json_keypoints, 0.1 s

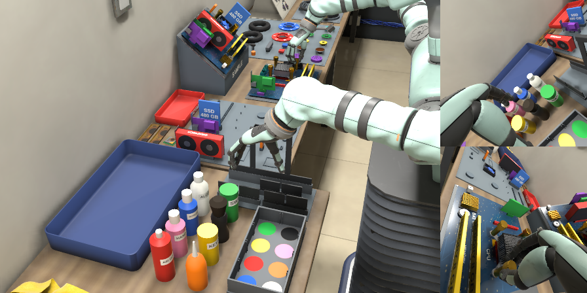R 523 -463 62, -1 0 -100, 68 73 -1, 11, tips 14 28 104, 20 50 105, 5 52 105. L 424 406 234, -6 0 -100, -100 -1 6, 81, tips 13 10 103, 18 -89 104, 3 -90 105. Base. Camera 215 1151 841, 30 -76 -58, -94 -34 -4
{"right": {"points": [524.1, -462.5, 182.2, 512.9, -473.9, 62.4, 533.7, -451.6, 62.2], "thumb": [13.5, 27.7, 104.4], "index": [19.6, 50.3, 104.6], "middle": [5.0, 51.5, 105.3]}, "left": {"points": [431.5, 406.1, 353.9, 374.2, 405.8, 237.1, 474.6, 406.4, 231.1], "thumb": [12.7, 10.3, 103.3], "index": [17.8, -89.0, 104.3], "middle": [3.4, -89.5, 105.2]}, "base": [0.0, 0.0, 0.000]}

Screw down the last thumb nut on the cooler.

{"right": {"points": [524.7, -461.5, 182.8, 515.3, -465.8, 62.9, 533.8, -458.4, 62.8], "thumb": [13.5, 43.7, 99.4], "index": [18.9, 46.4, 103.1], "middle": [4.6, 43.7, 102.4]}, "left": {"points": [431.3, 406.5, 353.8, 373.9, 406.2, 237.0, 474.4, 406.7, 231.1]}, "base": [0.0, 0.1, 0.001]}
